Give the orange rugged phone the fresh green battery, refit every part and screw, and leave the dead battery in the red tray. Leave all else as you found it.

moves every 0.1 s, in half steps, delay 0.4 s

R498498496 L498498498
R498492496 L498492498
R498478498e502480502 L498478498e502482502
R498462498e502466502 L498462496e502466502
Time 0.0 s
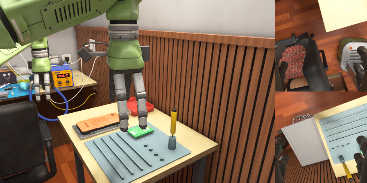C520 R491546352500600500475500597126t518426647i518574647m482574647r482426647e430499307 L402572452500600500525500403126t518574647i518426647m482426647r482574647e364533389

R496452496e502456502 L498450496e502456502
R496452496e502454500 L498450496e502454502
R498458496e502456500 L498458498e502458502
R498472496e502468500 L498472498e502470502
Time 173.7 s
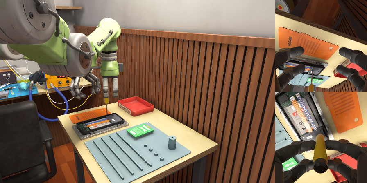C520 R472573439500600500486500599011t518486630i518513630m482506629r482494629e458518364 L443581466534590474561500579059t519538639i518462638m482462638r482538638e395517410

hold
hold
R498500500500474500500
R494500504500444500500
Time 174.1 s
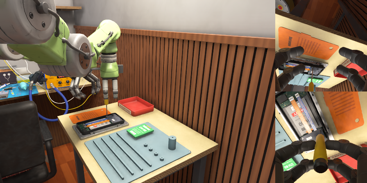C520 R472574439500600500486500599011t518486630i518513630m482506629r482494629e458518363 L443581466534590474561500579059t519538639i518462638m482462638r482538638e395517410

R490500508500414500500
R488500510502394500500
R486500508502386500500
R486500506500384500500
R484500502500382500500
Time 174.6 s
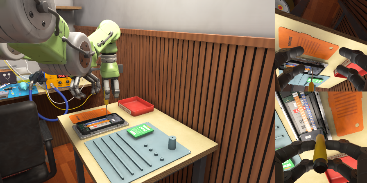C520 R471574440500600500467500594011t518486630i518513630m482506629r482494629e457518364 L443581466534590474561500579059t519538639i518462638m482462638r482538638e395517410

R482500498502382500500
R480500493502382500500
R482500490500382500500
R484500488500382500500e492512492
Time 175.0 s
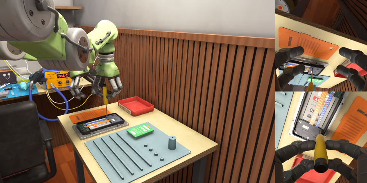C520 R469574442500600500409500542011t518486630i518513630m482506629r482494629e456515366 L443581466534590474561500579059t519538639i518462638m482462638r482538638e395517410

R486500484502384500500e494518488
R488500482500382500500e494516486
R493500480500382500500e496512486
R497500478500382500500e498516486
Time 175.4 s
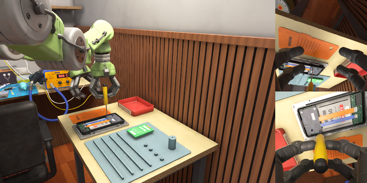C520 R465574442500600500410500457011t518486630i518513630m482506629r482494629e454515365 L443581466534590474561500579059t519538639i518462638m482462638r482538638e395517410

R503500478500382500500
R505500478500382500500
R509500480500384500500
R512500482500382502500
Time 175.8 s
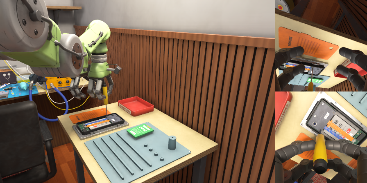C520 R462574439500600500474500404011t518486630i518513630m482506629r482494629e453519363 L443581466534590474561500579059t519538639i518462638m482462638r482538638e395517410

R514500484500382502500
R516500488500382500500
R518500492500386500500
R516500496500404500500
